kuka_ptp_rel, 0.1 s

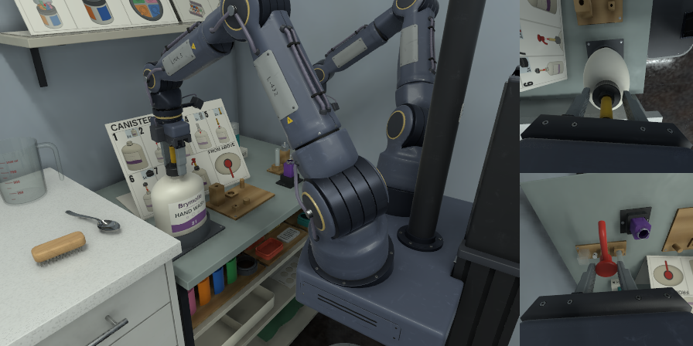R joints 42 23 27 106 -43 35 13, 482 -372 164, 32 -3 -95, 7 100 0, 36. L joints -31 42 -33 81 2 64 82, 534 157 214, 0 0 -100, -98 20 0, 57. Torso joints 528. Base. Camera -151 708 599, 54 -72 -43, -80 -60 -2

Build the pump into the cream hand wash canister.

R: GRIP(0.3)
L: PTP_REL {A1 -1.67, A2 0.87, A3 -2.83, A4 -0.02, A5 2.19, A6 0.21, A7 10.13}
